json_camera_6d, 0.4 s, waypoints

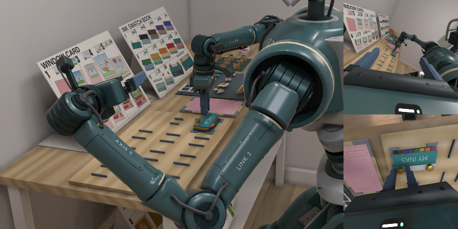R 107 -18 1634, 5 93 37, -26 37 -89, 26. L -116 -63 1082, 31 -30 90, 89 -24 -39, 110. Base. Camera 652, -5 -93 -37
{"right": {"position": [0.107, -0.018, 1.634], "rotation": [0.966, 0.054, -0.254, -0.256, 0.374, -0.892], "gripper": 0.026}, "left": {"position": [-0.116, -0.063, 1.082], "rotation": [-0.336, -0.922, -0.191, 0.889, -0.244, -0.388], "gripper": 0.110}, "base": [0.000, 0.000, 0.000]}

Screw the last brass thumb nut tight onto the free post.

{"right": {"position": [0.107, -0.017, 1.634], "rotation": [0.978, -0.115, 0.172, 0.202, 0.357, -0.912], "gripper": 0.008}, "left": {"position": [-0.116, -0.063, 1.082], "rotation": [-0.336, -0.922, -0.191, 0.889, -0.244, -0.388], "gripper": 0.110}, "base": [0.000, 0.000, 0.000]}
